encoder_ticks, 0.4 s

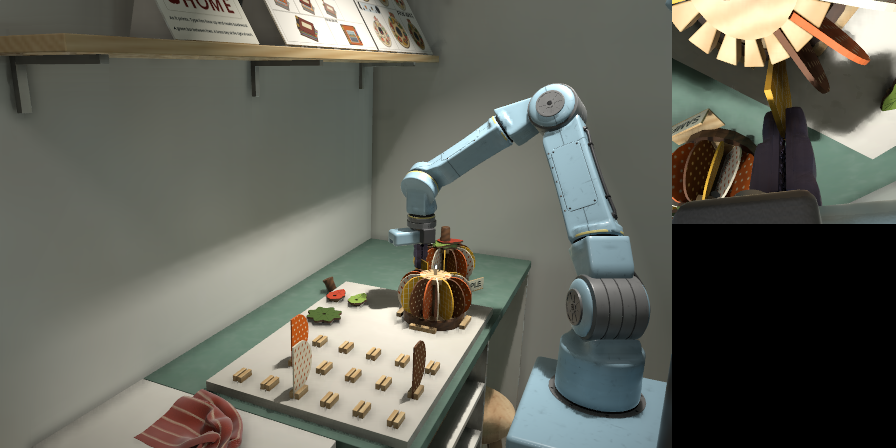R joints 62 33 54 111 -51 63 -145, 475 -182 130, -1 0 -100, 70 72 -1, 2. Torso joints 453. Base. Camera 47 1084 581, 45 -86 -26, -89 -46 0
2757,2427,2659,3309,1470,2766,403,2,453,0,0,2048

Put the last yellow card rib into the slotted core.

2765,2424,2665,3317,1476,2754,407,0,453,0,0,2048
